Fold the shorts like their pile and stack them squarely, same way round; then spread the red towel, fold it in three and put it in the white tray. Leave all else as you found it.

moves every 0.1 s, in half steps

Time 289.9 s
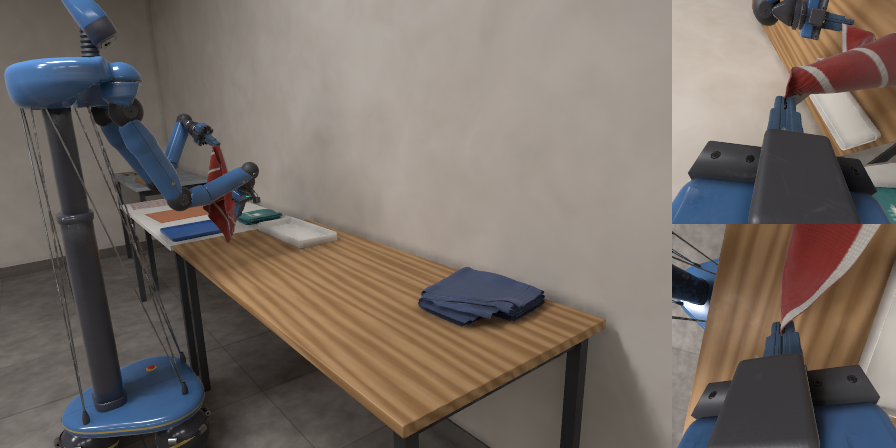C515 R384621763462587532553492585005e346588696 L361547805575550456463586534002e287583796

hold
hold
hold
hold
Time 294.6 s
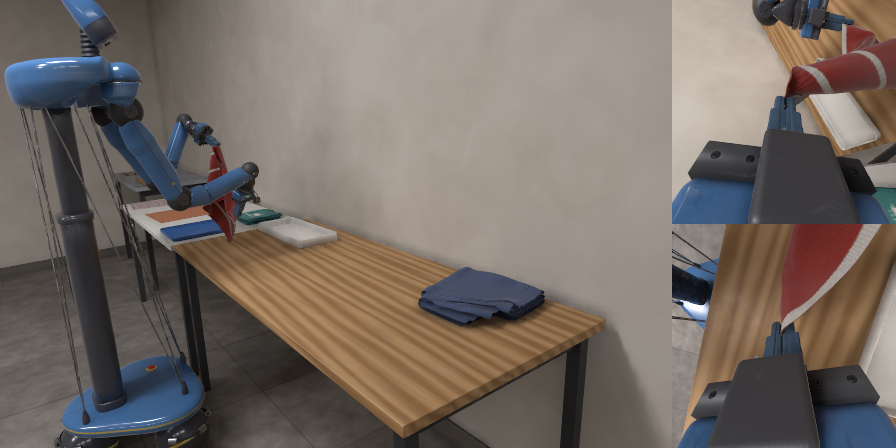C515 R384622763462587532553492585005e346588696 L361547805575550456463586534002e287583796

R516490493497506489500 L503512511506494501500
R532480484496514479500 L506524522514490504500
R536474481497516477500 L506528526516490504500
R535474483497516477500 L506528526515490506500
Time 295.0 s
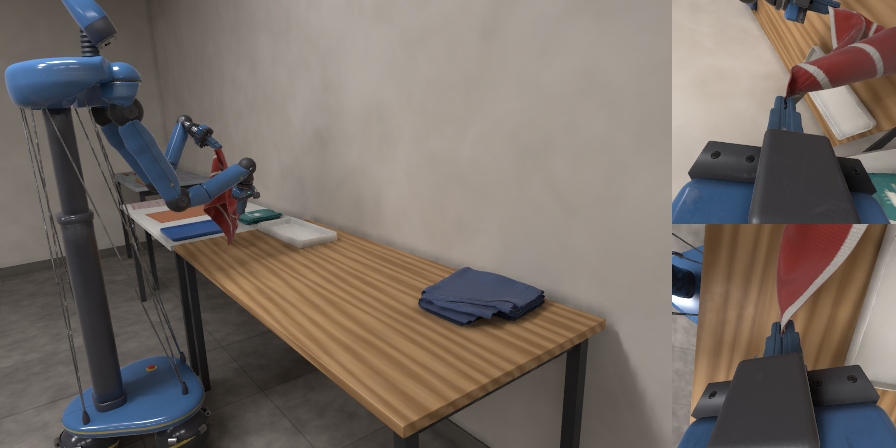C515 R389619761473591533557488581005e344588694 L362551808576553462460583538002e286584795

R535472483495516476500 L507528527515490506500
R534470485494516478500 L506530529516492504500
R533470487496516479500 L506530529516492504500
R533468487497516477500 L507528527514490504500
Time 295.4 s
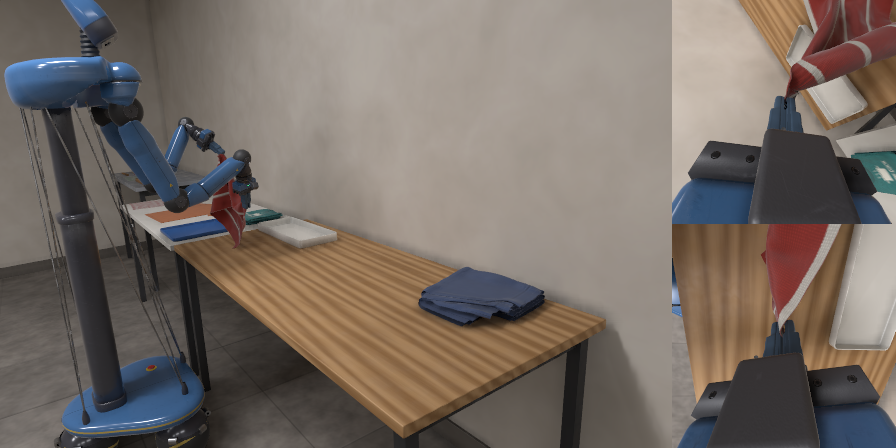C515 R398611757495595532565479573005e343589694 L364558815575561475453576545002e286585793

R533466487495516476500 L507526525514490504500
R530466487495516476500 L506526522516490504500
R528466491494514478500 L506526522515492506500
R527468493491512479500 L504526521514494508500
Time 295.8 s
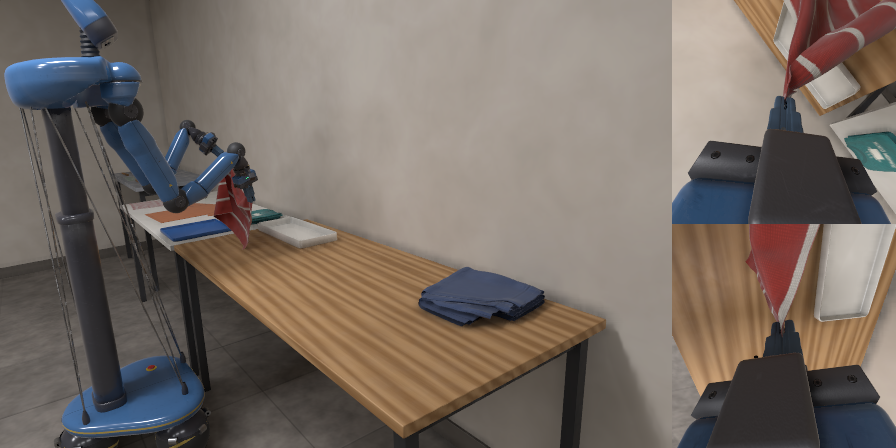C515 R405604755516595527569470566005e343589694 L366564821575566488447569549002e285586791

R529466494491510479500 L505526519514496508500
R529466494490510481500 L505526519512498507500
R526466494489510480500 L506524517512498507500
R526464494489508480500 L504524516513496510500
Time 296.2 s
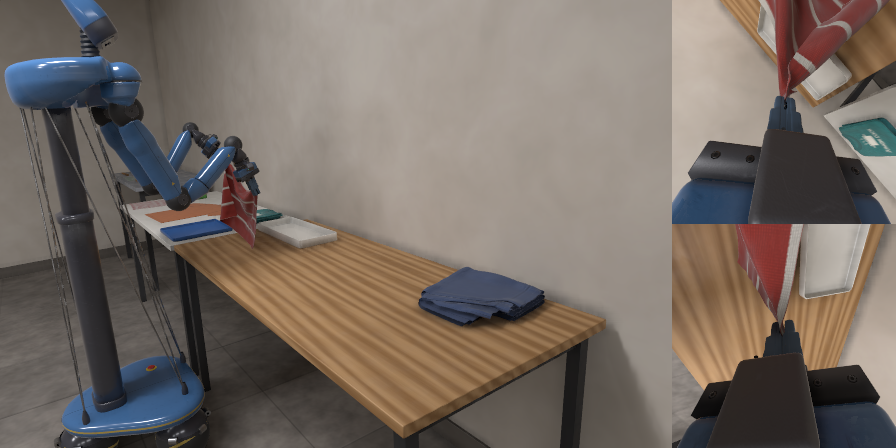C515 R410598753530593519569464563005e344588698 L367570824571570495443562554002e285586789

R525466496490508481500 L503522515511498509500
R524468498492510482500 L504520514512498507500
R522470499491508483500 L503518511510498506500
R517474498492506486500 L504514509509498505500
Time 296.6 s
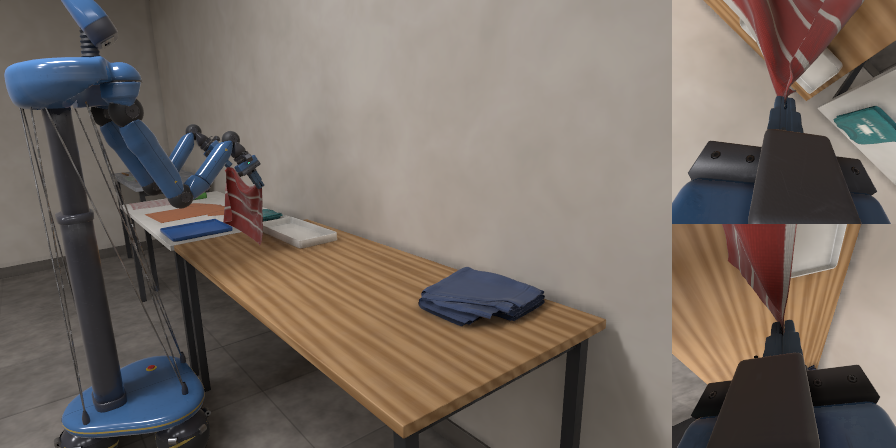C515 R416589753546588509567459561004e345586702 L368575828566575503438553558002e286587788

R514476499494506487500 L502512508507498504500
R511480502494504490500 L500510507506498506500
R507484500497504494500 L501508505504498505500
R505490499499502495500 L501504503503500502500
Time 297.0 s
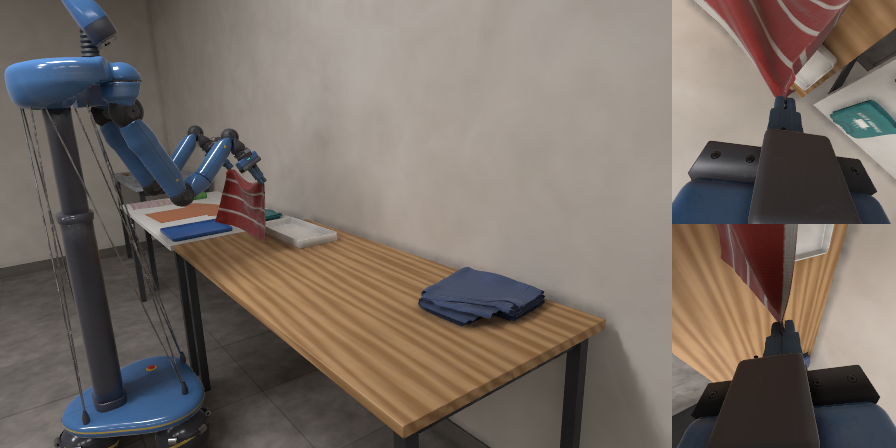C515 R419585753553585504566456561004e346585704 L368578830564577508435548559002e286587787

R503494499 L500502500
R500498500 L500500500502500501500
hold
hold
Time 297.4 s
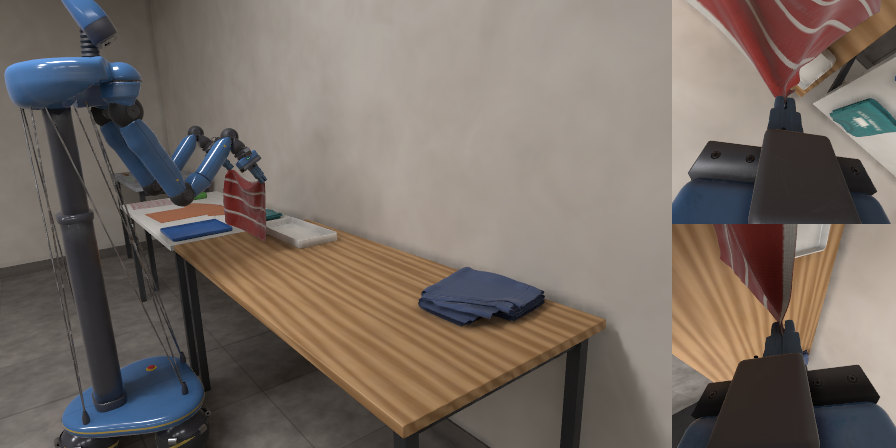C515 R419584753554584504566455561005e346585704 L369578830563577508435547560002e286587787

hold
hold
hold
hold
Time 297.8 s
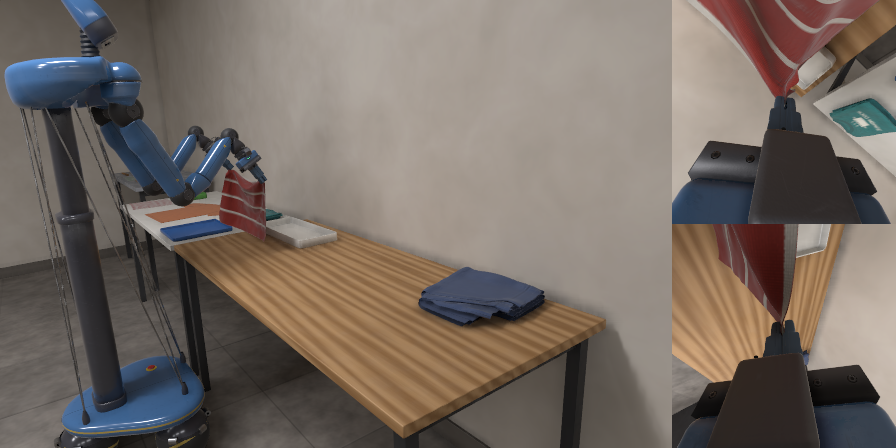C515 R419584753554584504566455561005e346585704 L369578830563577508435547560002e286587787

hold
hold
hold
hold
